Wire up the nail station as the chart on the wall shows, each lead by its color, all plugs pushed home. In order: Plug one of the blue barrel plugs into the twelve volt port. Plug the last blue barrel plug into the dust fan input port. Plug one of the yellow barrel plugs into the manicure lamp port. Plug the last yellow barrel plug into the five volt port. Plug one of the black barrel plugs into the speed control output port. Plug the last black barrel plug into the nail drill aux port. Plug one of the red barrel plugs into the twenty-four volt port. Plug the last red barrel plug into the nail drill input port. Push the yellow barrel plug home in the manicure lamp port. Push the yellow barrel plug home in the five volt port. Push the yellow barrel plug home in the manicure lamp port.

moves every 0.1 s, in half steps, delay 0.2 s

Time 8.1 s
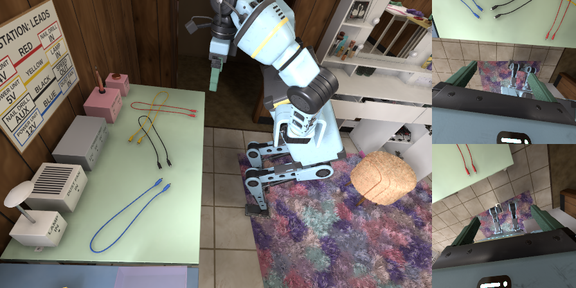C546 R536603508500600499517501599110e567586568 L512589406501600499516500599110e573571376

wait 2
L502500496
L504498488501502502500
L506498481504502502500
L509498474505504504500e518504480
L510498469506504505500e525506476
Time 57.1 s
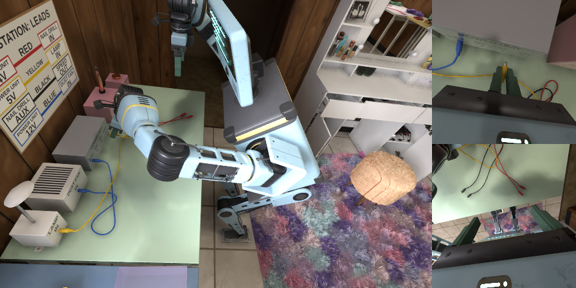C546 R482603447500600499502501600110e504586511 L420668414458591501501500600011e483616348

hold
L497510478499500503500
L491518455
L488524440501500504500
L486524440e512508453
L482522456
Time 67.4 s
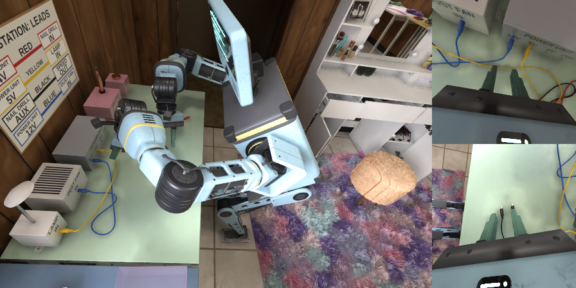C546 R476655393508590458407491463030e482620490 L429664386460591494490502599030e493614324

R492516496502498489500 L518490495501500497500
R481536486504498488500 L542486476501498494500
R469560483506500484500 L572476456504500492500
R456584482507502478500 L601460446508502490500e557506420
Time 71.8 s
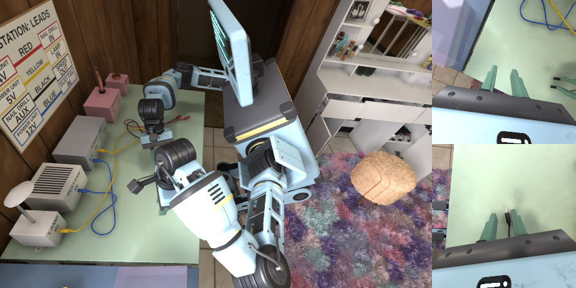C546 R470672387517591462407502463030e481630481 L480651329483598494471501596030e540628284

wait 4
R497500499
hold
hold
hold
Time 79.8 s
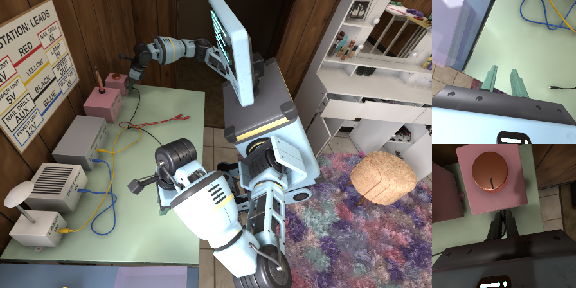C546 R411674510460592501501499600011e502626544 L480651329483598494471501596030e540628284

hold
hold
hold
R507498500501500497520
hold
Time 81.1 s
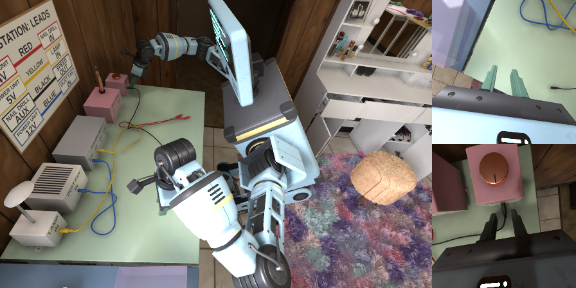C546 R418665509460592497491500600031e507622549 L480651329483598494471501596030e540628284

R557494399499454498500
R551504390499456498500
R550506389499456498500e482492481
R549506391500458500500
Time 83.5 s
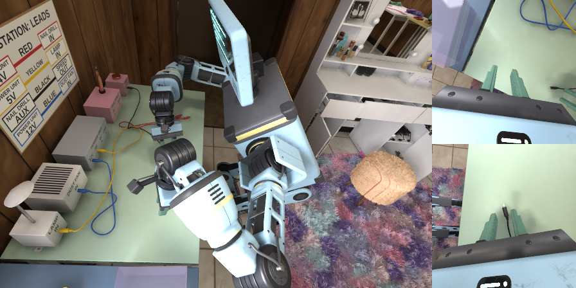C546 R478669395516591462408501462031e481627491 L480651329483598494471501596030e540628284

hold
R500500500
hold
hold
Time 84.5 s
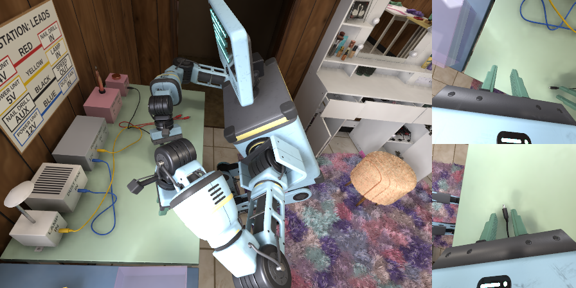C546 R478675393518591463410501457031e480632489 L480651329483598494471501596030e540628284

R500516500
hold
hold
R500502500500500500470
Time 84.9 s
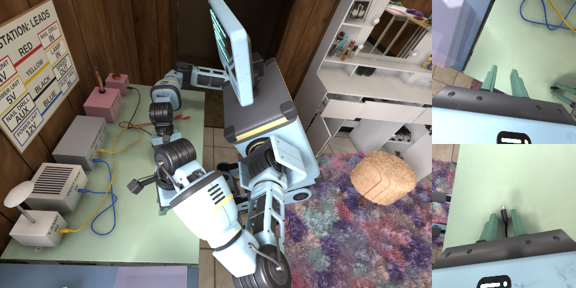C546 R478680393518591462410500457031e480635490 L480651329483598494471501596030e540628284

hold
hold
hold
hold
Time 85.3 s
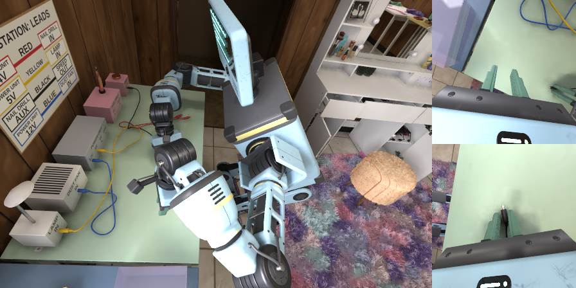C546 R478680393518591462410500457012e480635490 L480651329483598494471501596030e540628284

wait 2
R498476497500510500500e501478502
R494448499500522500500e504456509
R483430514500536500500e507446524
R469432533500548500500e510446539
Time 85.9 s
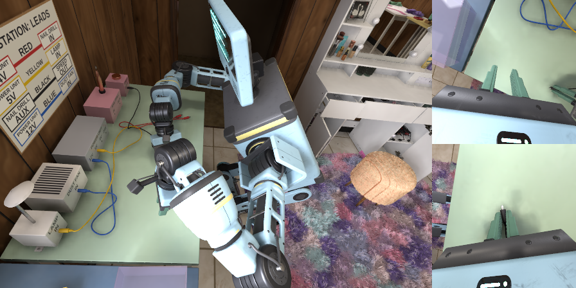C546 R478677393516591461408500461011e481630490 L480651329483598494471501596030e540628284

R454456553500554500500
R441480569500556500500
R434494581500558500500
R434498584500558500500e520478569
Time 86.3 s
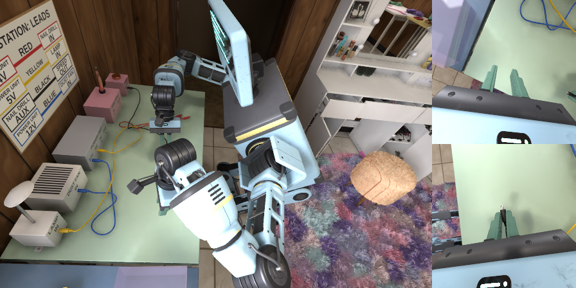C546 R470665402502591458400500497011e483622502 L480651329483598494471501596030e540628284

R434498584500556500500
R431498583501558502500
R430500586503558501500
R433500587502558499500
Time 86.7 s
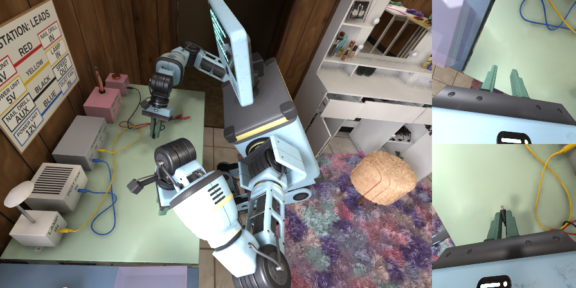C546 R456665420484590461408500539011e487618516 L480651329483598494471501596030e540628284

R433500587500558500500e519486535
R433500587501558502500
R436496587501558502500
R436498587500558500500
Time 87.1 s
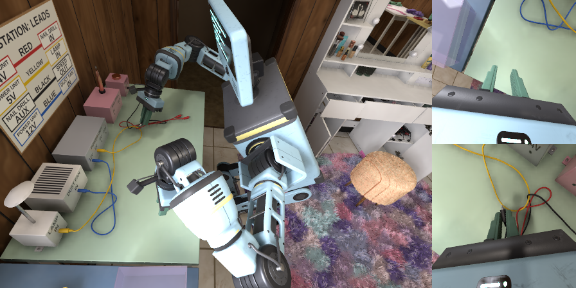C546 R441665439469591471433500574011e491616524 L480651329483598494471501596030e540628284

R436502577501556502500
R438504562503556501500e497492488
R448506540503550501500e489492473
R459508521501542502500e488496472
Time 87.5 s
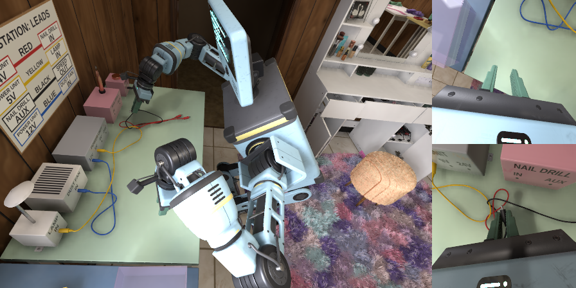C546 R428665456460591487470500596011e492616526 L480651330483598494471501596030e540628284

R472508509501528502500e490496475
R483504504500516500500
R493500500500508500500
R496500501500504500500
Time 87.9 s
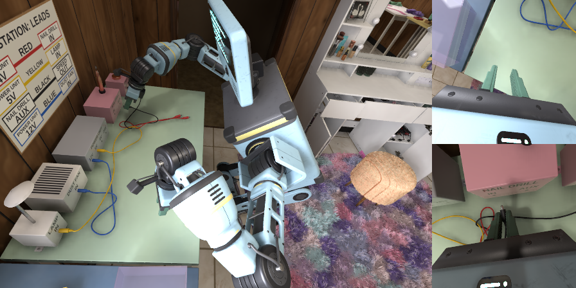C546 R420666461458591499497500600011e490615521 L480651329483598494471501596030e540629284

hold
hold
hold
hold
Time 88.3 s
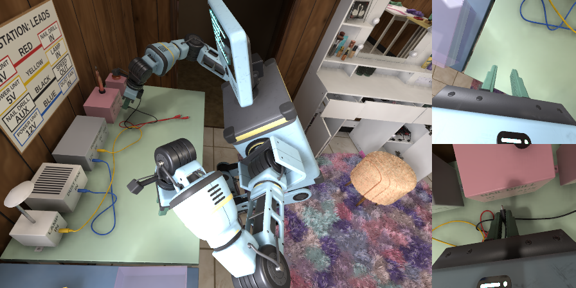C546 R419666461458591500500500600011e490615520 L480651329483598494471501596030e540629284

R497508521
R496516544500502500500
R495522557
R492524556
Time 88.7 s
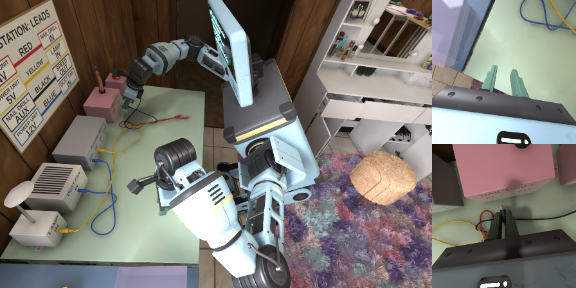C546 R418667464458591501500500600011e491616523 L480651329483598494471501596030e540629284

R487522541
R482518524
R482514512
R484512508
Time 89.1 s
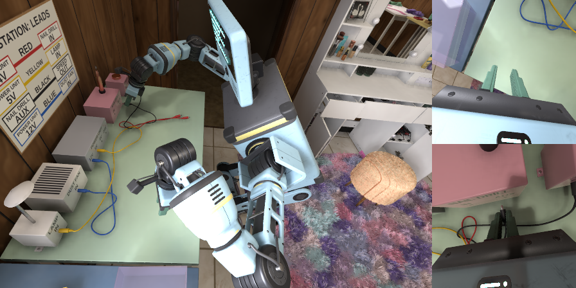C546 R417671473458591500501500600011e493619528 L480651330483598494471501596030e540629284

R483506504e497498492
R481502501
R477498499
R473502499499500503500
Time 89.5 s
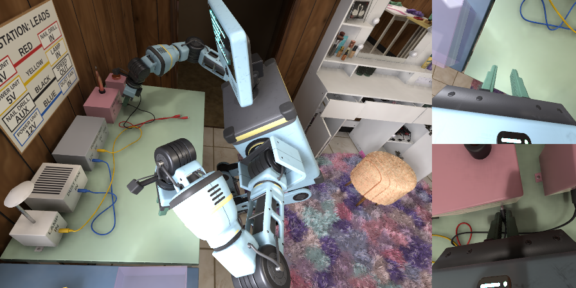C546 R413674475458591501501500600011e492621527 L480651329483598494471501596030e540629284

R478502500
hold
hold
R497500499500500500500
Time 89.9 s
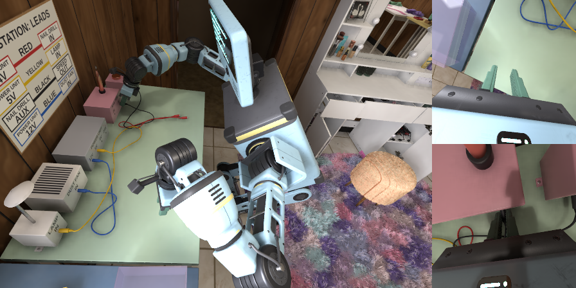C546 R411674475459591501501500600011e491621525 L480651329483598494471501596030e540629284

R506500501
R507500500
hold
R506500498501500497500
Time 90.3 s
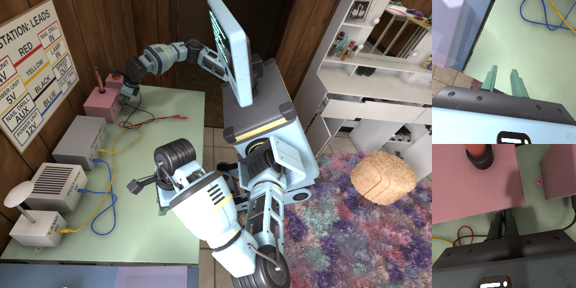C546 R411674475459591501501500600011e491621526 L480651329483598494471501596030e540629284

hold
hold
R507500500499500498519
hold
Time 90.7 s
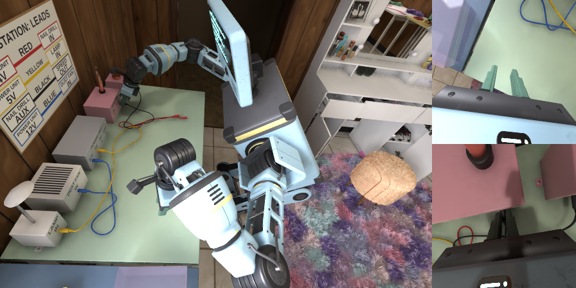C546 R411674475459591501501500600011e491621526 L480651329483598494471501596030e540629284

hold
hold
R502496499
R512474499500496500500
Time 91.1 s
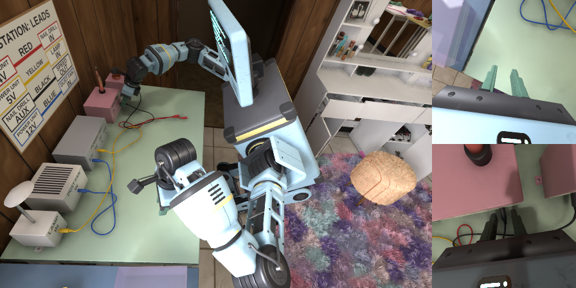C546 R412674476459591500501500600030e491621526 L480651329483598494471501596030e540629284

R525450498500488500500
R544442497500470500500
R556448493501452497500e532482544
R555464492501442497500e532490544
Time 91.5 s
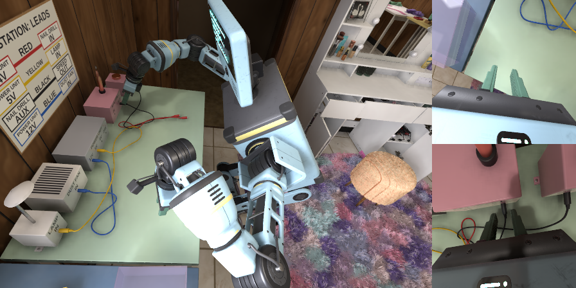C546 R416667475459591497494500600030e493619528 L480651329483598494471501596030e540629284

R547480490500438500500e527502540
R539496490500438500500
R537500490499438498500
R537504490499438498500
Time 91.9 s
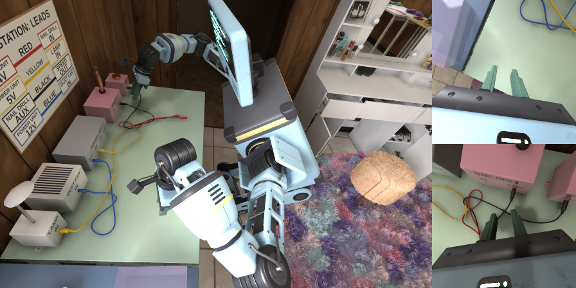C546 R428660473465591479448499585030e500618539 L480651329483598494471501596030e540628284

R537504490499440498500
R535504491499440498500e504514509
R535504491500438500500
R536504492500438500500
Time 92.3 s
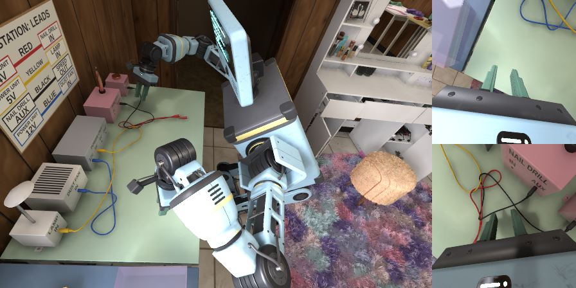C546 R436660470478591465415500553030e502622543 L480651329483598494471501596030e540628284

R536504492499438498500
R537504494499440498500
R539504493500438500500e494506495
R537502494500438500500
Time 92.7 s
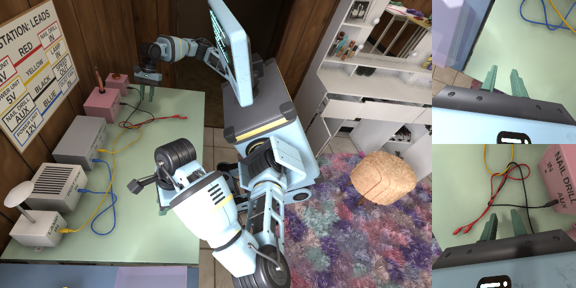C546 R444661469496591459400500510030e501626543 L480651329483598494471501596030e540628284

R537502497499438498500
R537506497499440498500
R537504497500440500500
R537504497500440500500e484500480
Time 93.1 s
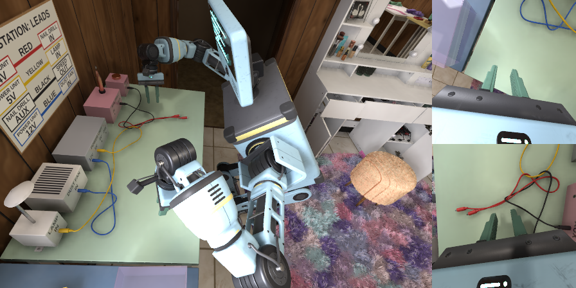C546 R452662468515591461407500464030e499628541 L480651329483598494471501596030e540628284

R535502498499438498500e488498482
R536502500501438497500
R536504500502438499500
R533504499500440500500
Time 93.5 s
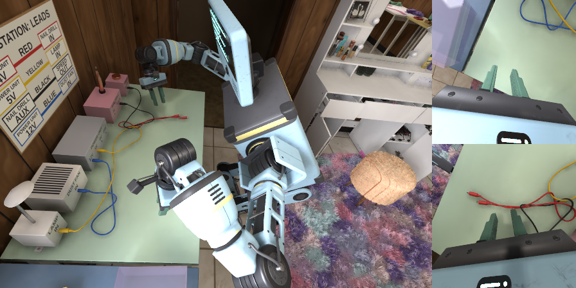C546 R459662468531591471432500426030e496628537 L480651329483598494471501596030e540628284

R534504501499440498500e485502479
R533502502499440498500e488488479
R532502500500438500500e494466480
R530504501500440500500e496458481
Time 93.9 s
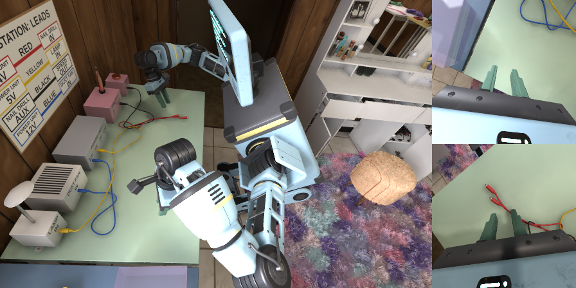C546 R467663468540591488472500404030e493628532 L480651329483598494471501596030e540628284

R528506503500440500500e498460479 Le498498501
R524514503502440499500e494474477
R518518505501442497500e495476479
R509520503499450498500e496484483
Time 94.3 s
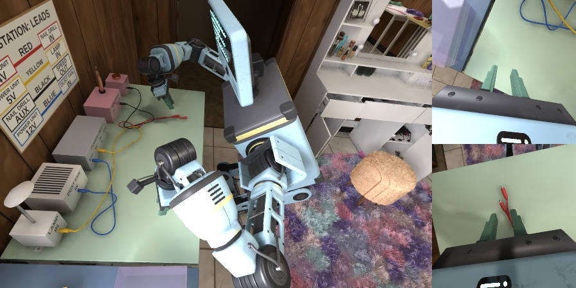C546 R472665468541591505512500401030e492622529 L480651329483598494471501596030e540628284

R504518502500462500500
R503514501500476500500
R501508502500488500500
R499504503500494500500
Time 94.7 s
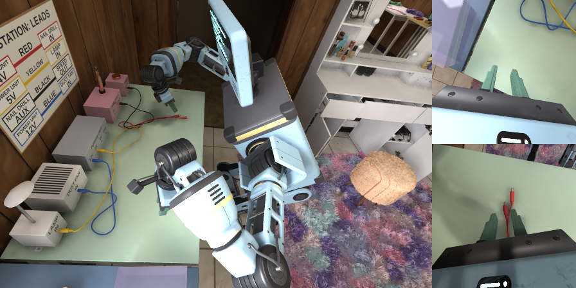C546 R474669468538591519545500411030e491619525 L480651329483598494471501596030e540629284

hold
hold
hold
R527490496500516500500
R550480492498530501500
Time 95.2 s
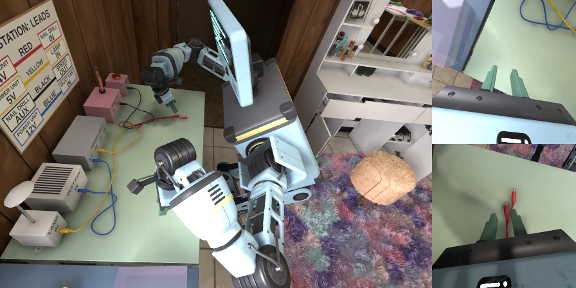C546 R474670469537591520548500412030e491620525 L480651329483598494471501596030e540629284

R555488492498536501500e521486531
R542506494500532500500
R524514496502520499500
R509510499500510500500
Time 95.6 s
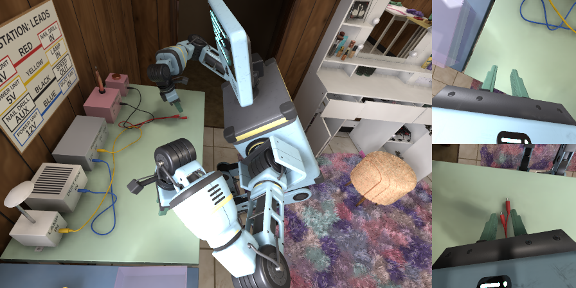C546 R484668467540591512529500404030e494618531 L480651329483598494471501596030e540629284

R502506499
R500504500
hold
hold
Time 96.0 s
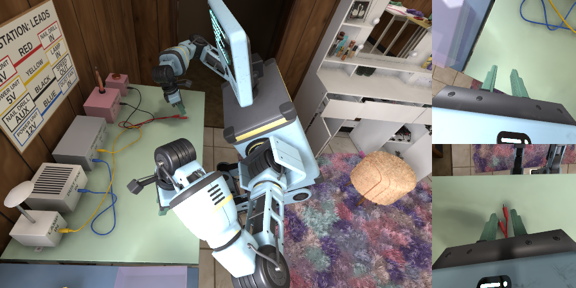C546 R486670467541591509522500402030e495618532 L480651329483598494471501596030e539629284

hold
R504522499500498500493
R506542498499498498491
R504546499499498498500
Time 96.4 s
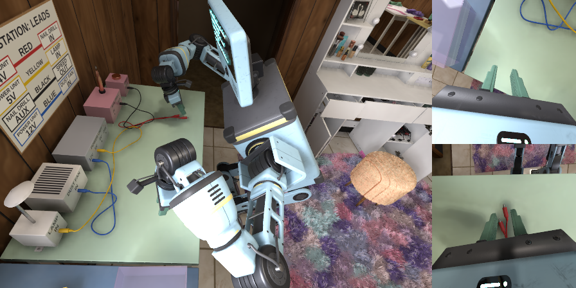C546 R486671467541591509522500403030e494619532 L480651329483598494471501596030e539629284

R503540501500498500500
R503528501e497508499
R502516499e500500500
R499506498
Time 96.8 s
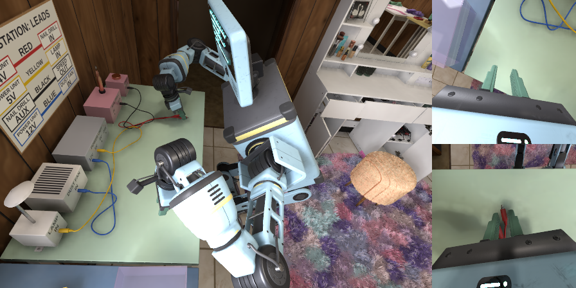C546 R487680467541591510524500403021e493624532 L480651329483598494471501596030e539629284

hold
hold
R500504500500500500480
hold
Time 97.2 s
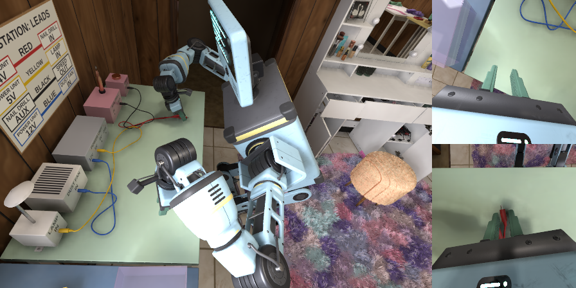C546 R487680467541591510524500403021e493624532 L480651329483598494471501596030e539629284

hold
hold
hold
hold
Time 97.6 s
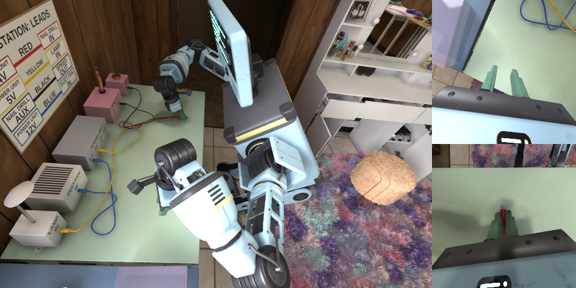C546 R487680466541591509524499403010e493624532 L480651329483598494471501596030e539629284

R498476501500510500500
R497450499500524500500
R492436491500538500500e515470512
R483440482502550499500e513466505
R471456476502556499500e509476503
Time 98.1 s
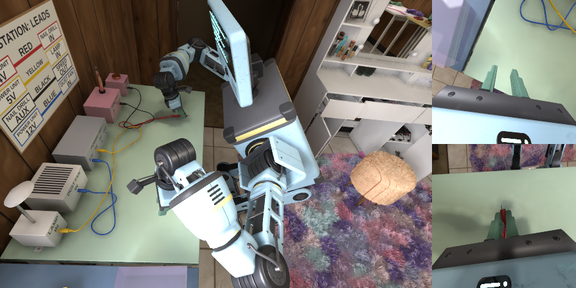C546 R486674466542591504512499401010e495620534 L480651329483598494471501596030e540628284

R468478474500558500500e508486504
R464490471500558500500
R462496473501560502500
R459500472501558502500
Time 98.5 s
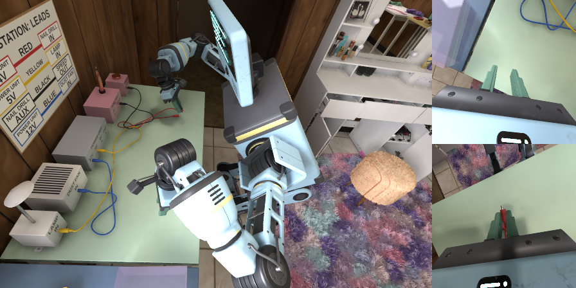C546 R481666462541590490476500403010e497616534 L480651329483598494471501596030e540629284

R458500473499558503500e504494502
R458500473498558501500e506488501
R459498472498558501500e504486499
R458500473500558500500e502488496
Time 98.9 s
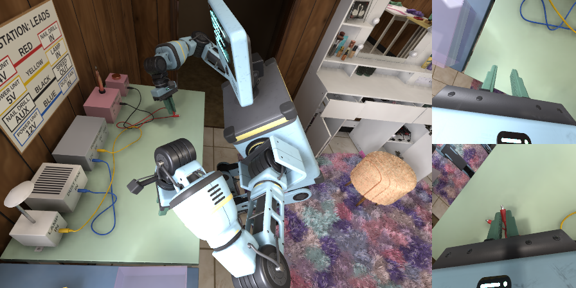C546 R471665455531591472432500426010e498615534 L480651329483598494471501596030e539629284

R458500473501558502500e502488496
R456502474501560502500e496506498
R456498474499558503500e497500495
R457500476500558500500
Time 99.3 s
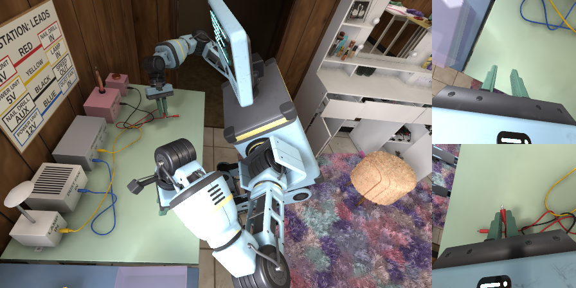C546 R462665449516591461407500462010e497613533 L480651329483598494471501596030e540628284

R457498476500558500500
R455500477498558501500e493496486
R457500479499560503500e493492483
R458500480501560502500e490494478
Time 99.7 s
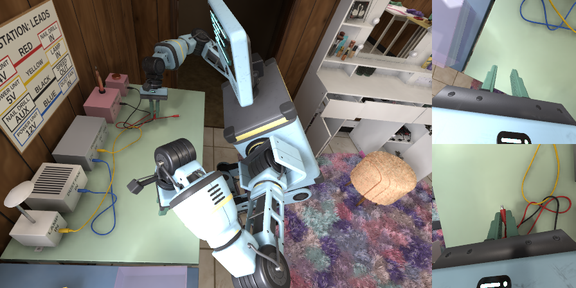C546 R454665445501591458400501500010e497612531 L480651329483598494471501596030e540629284

R457496479500558500500e488492472
R457500479500558500500e484496465
R458498480501558502500e484494462
R459500482501560502500e486488459
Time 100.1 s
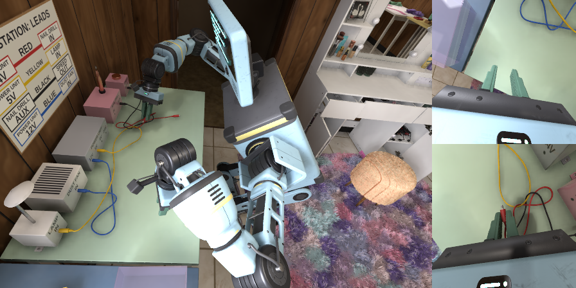C546 R444665440482591462409500542010e494610526 L480651329483598494471501596030e540629284

R457498483498560501500e487488456
R457500483498558501500e483496451
R457502483500558500500e483496444
R457502486501558502500
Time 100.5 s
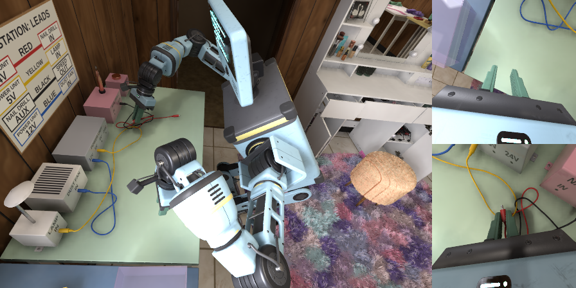C546 R434664436466591475441500581010e490609514 L480651329483598494471501596030e540629284

R454502490501558502500
R458506495501552502500
R463508499501544502500
R474504501498530501500
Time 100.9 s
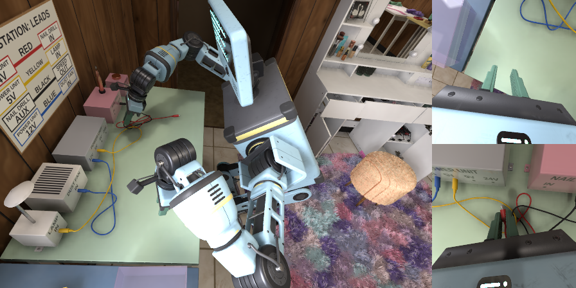C546 R425665433459591489475500597010e488608504 L480651329483598494471501596030e540628284

R486502500498518501500
R494502502e500494486
R496502501500504500500e502494492
hold
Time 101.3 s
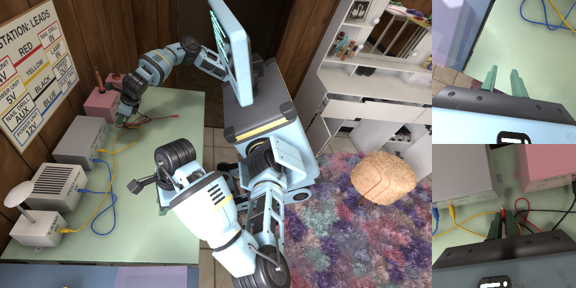C546 R419666433458591500500500600010e486608496 L480651329483598494471501596030e540628284

hold
hold
R496510483
R491518465
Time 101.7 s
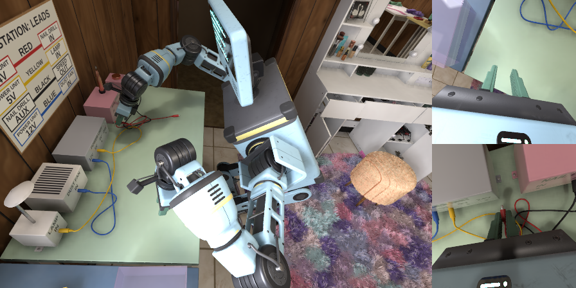C546 R419666433458591500501501600010e486608495 L480651329483598494471501596030e540628284

R487524456503500501500
R483524461
R483520475
R482516491
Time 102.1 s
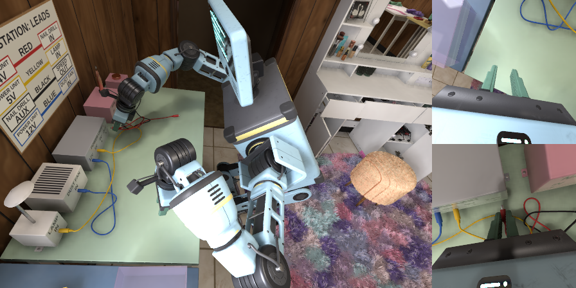C546 R416671425458591501501499600010e485613486 L480651329483598494471501596030e540628284

R482512498
R484510498
R484504498
R478502500
